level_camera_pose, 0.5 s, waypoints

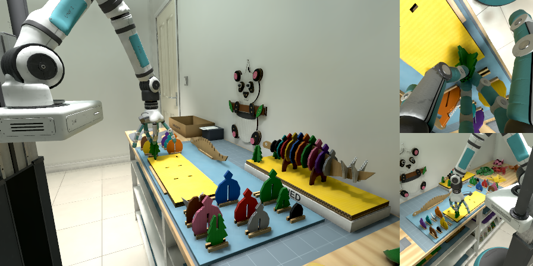R -214 256 960, 1 100 1, -40 0 92, 2, tips 0 -8 145, 89 -29 145, 6 8 147, -6 8 147, -89 -29 145. Base. Camera 371, 0 22 97, 100 1 0
R446564490501600501460500592002t500500500i500500500m500500500r500500500l500500500 B500500500

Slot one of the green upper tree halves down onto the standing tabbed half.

R446564490501600501460499592004t500499500i501500500m500501500r500501500l499500500 B499500500
